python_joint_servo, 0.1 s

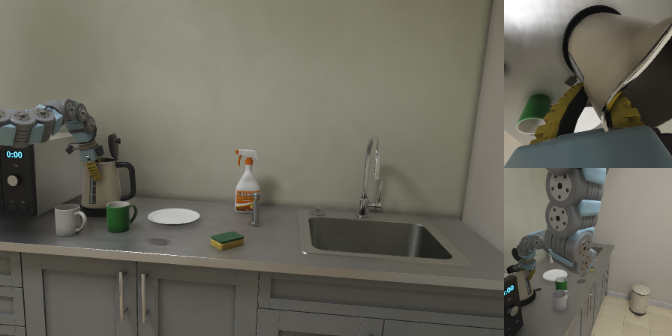R joints -56 4 30 26 53 -32 77, 533 316 1090, 23 15 -96, 13 97 18, 1. Torso joints 566. Base. Camera 711 -1386 1462, 25 95 -19, 97 -25 4
arm.servo_j([-0.982, 0.071, 0.516, 0.457, 0.931, -0.561, 1.336])
arm.gripper.move(0.001)
torso.move(0.566)
base.move(0.000, 0.000, 0.000)

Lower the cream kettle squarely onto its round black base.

arm.servo_j([-0.993, 0.067, 0.519, 0.458, 0.915, -0.559, 1.344])
arm.gripper.move(0.036)
